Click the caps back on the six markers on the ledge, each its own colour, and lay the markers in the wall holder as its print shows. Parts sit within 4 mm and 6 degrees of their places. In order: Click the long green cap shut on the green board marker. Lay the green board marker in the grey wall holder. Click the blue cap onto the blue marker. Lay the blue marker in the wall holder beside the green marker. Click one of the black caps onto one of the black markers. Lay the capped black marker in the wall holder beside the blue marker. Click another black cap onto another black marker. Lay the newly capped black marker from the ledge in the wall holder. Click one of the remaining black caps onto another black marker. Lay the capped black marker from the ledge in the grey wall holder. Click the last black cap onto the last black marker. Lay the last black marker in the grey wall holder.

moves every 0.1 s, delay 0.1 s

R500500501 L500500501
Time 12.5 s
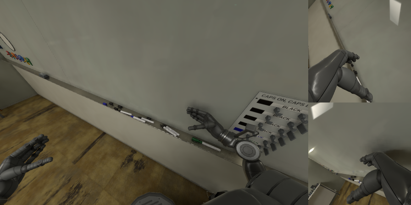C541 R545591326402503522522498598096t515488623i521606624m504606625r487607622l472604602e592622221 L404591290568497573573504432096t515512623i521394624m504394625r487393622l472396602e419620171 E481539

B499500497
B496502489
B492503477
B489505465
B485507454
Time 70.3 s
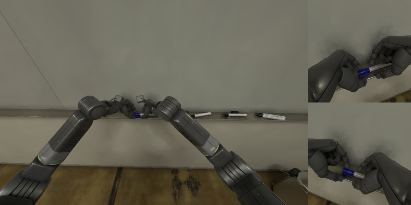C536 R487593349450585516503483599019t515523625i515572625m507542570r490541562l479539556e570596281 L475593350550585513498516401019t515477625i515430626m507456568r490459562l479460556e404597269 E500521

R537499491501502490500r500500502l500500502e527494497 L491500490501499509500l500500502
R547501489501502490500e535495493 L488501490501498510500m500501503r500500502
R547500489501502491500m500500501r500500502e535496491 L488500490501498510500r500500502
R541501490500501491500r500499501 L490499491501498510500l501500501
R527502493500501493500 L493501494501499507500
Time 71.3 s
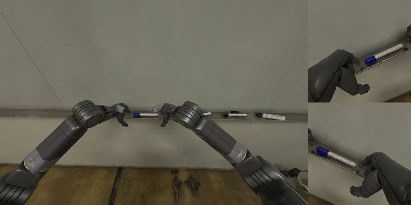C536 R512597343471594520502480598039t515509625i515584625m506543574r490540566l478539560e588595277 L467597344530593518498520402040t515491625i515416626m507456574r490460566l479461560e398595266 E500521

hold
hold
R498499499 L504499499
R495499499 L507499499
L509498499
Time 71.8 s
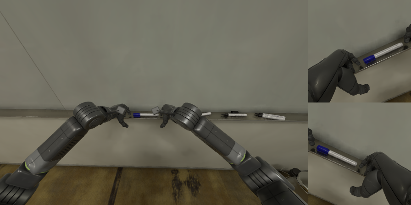C536 R512598343471594520503480598039t515509625i515584625m506543574r490540566l478539560e587595276 L468598344530593518497520402040t515491625i515416626m507456574r490460566l479461560e399595265 E500521

R498499499 L508498498500500501500
R497499499500500501500 L509498498
R494499500 L509499499
R495499504 L506499504
R497499508 L503499509
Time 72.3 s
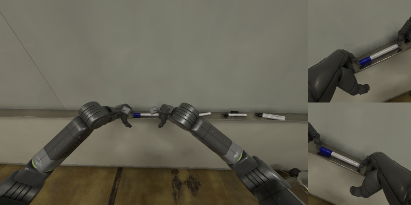C536 R510598344471593520503480598040t515509625i514584625m506543574r490540566l478539560e585596277 L471598344529594518498520402040t515491625i515416626m507456574r490460566l479461560e401596268 E500521

R499499511i502500500 L503499512
R499499512 L503499512i501500500
R498499512 L503499512
R497498510 L503499512
R495498506 L507499507
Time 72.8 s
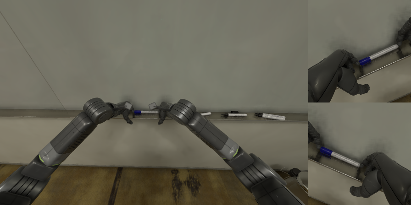C536 R510598350471594520504480598040t515509625i514585625m506543574r490540566l478539560e583594278 L472598350529594518498520402040t515491625i514416625m507456574r490460566l479461560e404595270 E500521

R492499502500499500500i503499501 L510499502i502500500
R488499499 L512499498
R486499498 L514499498i504501500
R485499498i505498501 L515499498
R485499498i506498501 L516499498i505502501
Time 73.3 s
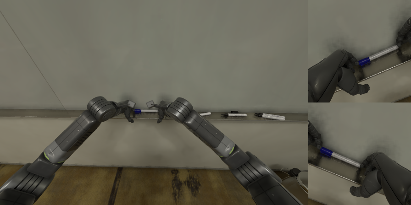C536 R509598352473594521506480598040t515509625i512585625m506543574r490540566l478539560e581594280 L473598352528594519501520402041t515491625i512414625m507456574r490460566l479461560e407595272 E500521

R486499497 Li506502501
Ri507498501
R491499496 L511499497i507502501
R495499496i508497501 L506499496
R499499496 L502499496i508502501
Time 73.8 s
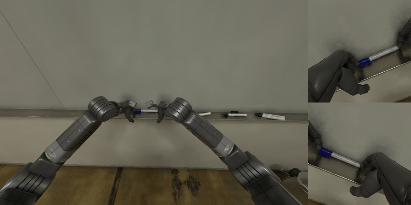C536 R509598351473594521507480598040t515509625i512586625m506543574r490540566l478539560e580594280 L473597352528594519502520402041t515491625i512415625m507456574r490460566l479461560e407595273 E500521

R502499495i509496501e509498498 L499499496i508503501
R501499492 L500499493
R498498488i505496500 L502499488i505503501
R496498486i504498500 L504499486
R496498486 L504499486i503502501
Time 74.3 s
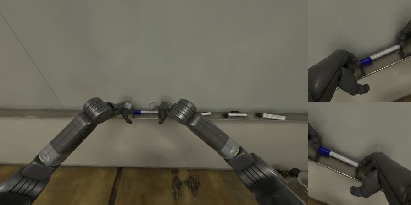C536 R510598348472594520505480598039t515509625i518582626m506543574r490540566l478539560e584594279 L471597349529594519499520402040t515491625i517416626m507456574r490460566l479461560e404595270 E500521

R496499487 L505499487i503501500
R496499487i503500500 L504499487
R499499490 L502499491i502500500
R502499495i502501500 L499499495
R504499498 L497499497i501500500
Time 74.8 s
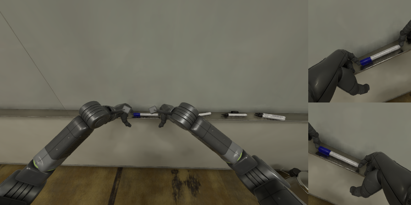C536 R510598343471594520504480598039t515509625i519583626m506543574r490540566l478539560e585595277 L471597344529594519499520402039t515491625i517417626m507456574r490460566l479461560e402596268 E500521

R505499498i500501500 L496499498i501500500
R504498498i499501500 L496499499i501499500
Ri496501500 Li498499500
Ri496501500 Li497499500
hold
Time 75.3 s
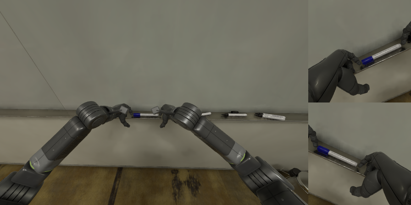C536 R512598343471594520503480598039t515509625i517584626m506543574r490540566l478539560e587595276 L469598344530594518497520402040t515491625i517416626m507456574r490460566l479461560e401596267 E500521

hold
R501493499t500505500i500495500 L499491499t500495500i499505500e498494502
R502487499t500510500i500489500 L496484499500500499500t500490500i500510500e496490503
R502483499t500511500i500488500 L486479502502501495500t500489500i500511500
R499485500t500510500i500488500 L475480506504502491500t500490500i500512500
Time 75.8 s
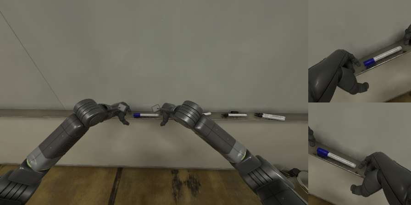C536 R512595343471594520503480598030t515516625i516577626m506543574r490540566l478539560e587594277 L468594344531593518497520402030t515485625i515423626m507456574r490460566l479461560e400594267 E500521

R488489506497500497500t500509500i500489500 L463482511505503489500t500491500i500506500
R475493512494501494500t500509500i500494500 L458485515505503488500t500496500i500504500
R464496518493501493500t500504500i500496500 L459491516504503488500t500497499i500507498m500500499r500500499l500500499
R460498520493501493500 L468496514504503489500t500499500i500503500m499500500r500500499l500499500
R464500518493501493500t500503499i500494499m500500499l501500499 L482498508503502493500t500498500i500502500r500500499l500499500
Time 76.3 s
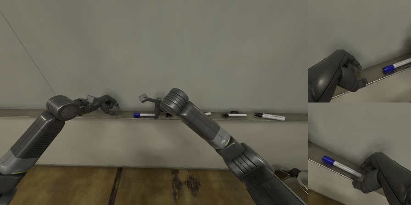C536 R502591349478597512502488599012t515527625i516566626m506543574r490540566l478539560e576588284 L451587351549584523497528404015t516475624i515434625m507456574r490460566l479461559e391593259 E500521

R472503514494501493500t499502500i499499500m500501500l501500500 Lt500495499i500504499m500500499l500500499
R485508508495500496500i499500500 Lt500499500i500501500m500500501r500500501l500501500
R495512503496500499500m500500501 Lt499499500i499499500
R501512499496500500500 Lm500500501l500500501
R501509498496500501500e499500500
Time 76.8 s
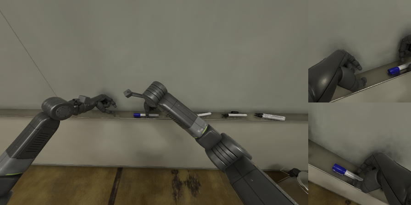C536 R493596354486599502502498600010t515529625i515564626m506544575r490540566l479539560e561581289 L448587353553581524497530405012t515473624i515435625m506457574r490460566l479461559e389593257 E500521

R500504498497500501500
R501501499t501500500
hold
Rt501499500 L501499500
hold
Rt500505500i501494500
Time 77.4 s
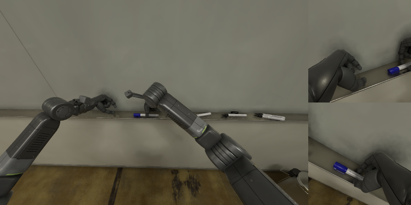C536 R492597354485599499502501600009t515530624i515564626m506544575r490540566l479539560e560581289 L448587353553581524497530405012t515473624i515434625m506457574r490460566l478461560e389593257 E500521

hold
Ri501493500
Rt500501499i500497499
Rt500505498i501493497m500500499l500500499
Rt501510497i502489496m500500497r500500497l500500498
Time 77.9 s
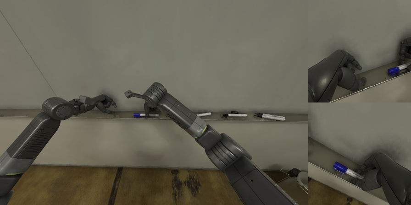C536 R492597354485599499502501600004t515533625i516560626m506543575r490540566l479539560e560581289 L448587353553581524497530405012t515473624i515434625m506457574r490460566l478461560e389593257 E500521

Rt501513496i502488496l501500497
Rm500500497r500500497
R501498499m500500497r500500497l501501497
R501495498t501511497m500500497r500500497
R501490498m500500497r500500497l500500498
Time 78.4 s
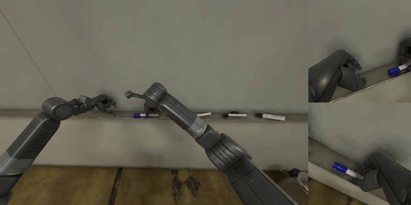C536 R492597353485599499502501600002t515534624i516559625m506544571r490540562l479539556e561581289 L448587353553581524497530405012t515473624i515434625m506457574r490460566l478461560e389593257 E500521

R501485498m500500497r500500497l500500498
R501483497504500500500t501508498i501493498m500500497l500500498
R501484496512500499500t501505499i501496499m500500497r500501498l500501498
R501486495517501499500r500502500l500501499
R501488495520501500500l500501500
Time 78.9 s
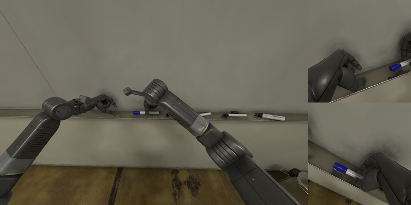C536 R493592353486599505502495600003t515533624i516559626m506544566r490540558l479540553e561580290 L448587353553581524497530405012t515473624i515434625m506457574r490460566l478461560e389593257 E500521

R501490495516500500500m500500501l500500501
hold
hold
hold
hold
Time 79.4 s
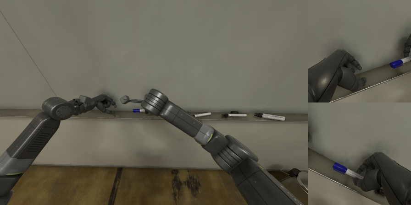C536 R493588352486596526503474597003t515533624i516559626m506544566r490542559l478541553e565583288 L448587353553581524497530405012t515473624i515434625m506457574r490460566l478461560e389593257 E500521

hold
B500495500
B500487499
B500477499
B499468498
B499459498
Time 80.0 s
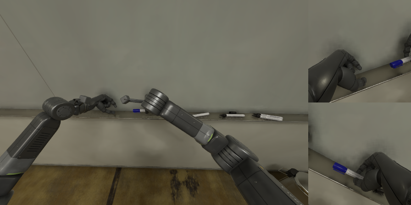C536 R493588352486596526503474597003t515533624i516559626m506544566r490542559l478541553e567583288 L449587353553581524497530405012t515473624i515434625m506457574r490460566l478461560e391593257 E500521

B499451498
B499444498
B499439497
B499434496
B499431496
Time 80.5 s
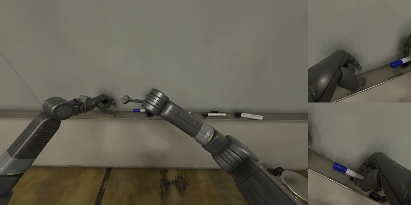C536 R493588352486596526503475597003t515533624i516559626m506544566r490542559l478541553e566583288 L448587353553581524497530405012t515473624i515434625m506457574r490460566l478461560e390593257 E500521

B498429496
B498427497
B499427497
B499429497
B499432496
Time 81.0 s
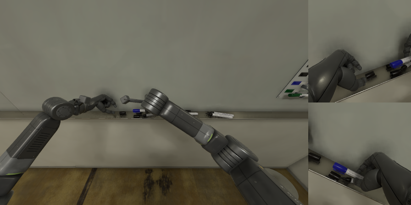C536 R493588352486596526503474597003t515533624i516559626m506544566r490542559l478541553e565583289 L448587353553581524497530405012t515473624i515434625m506457574r490460566l478461560e389593257 E500521

B499436496
B499442497
B499448498
B499456498
B499464498
